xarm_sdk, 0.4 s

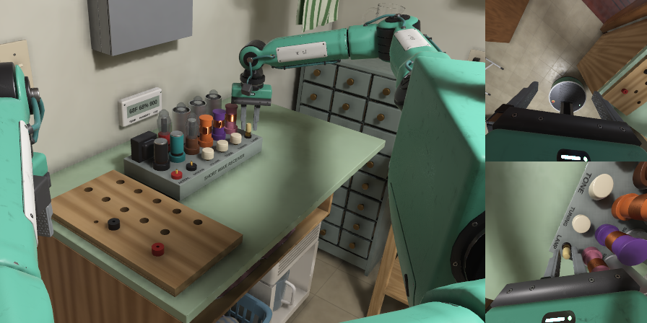R 434 -710 988, -1 0 -100, 99 14 -1, 23. L 622 135 1165, 0 0 -100, 0 -100 0, 110. Base. Camera 310 555 1572, 9 -87 -49, -99 -14 6
right.set_servo_cartesian([434.4, -709.6, 987.6, -179.7, -0.1, 98.0])
right.set_gripper_position(175)
left.set_servo_cartesian([622.3, 134.9, 1164.8, -179.9, 0.1, 0.0])
left.set_gripper_position(850)
base.move(0.0, 0.0, 0.0)

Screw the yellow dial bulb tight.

right.set_servo_cartesian([435.1, -709.7, 987.8, -179.6, -0.2, 103.5])
right.set_gripper_position(82)
left.set_servo_cartesian([622.3, 135.1, 1164.8, -180.0, 0.0, 0.0])
